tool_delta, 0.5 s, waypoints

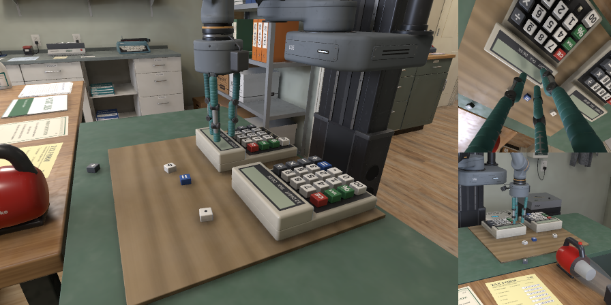R -20 234 607, 1 100 0, 97 -1 25, 37. Camera 328, 0 43 90, 100 0 0

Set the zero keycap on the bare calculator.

R493375531502500562500
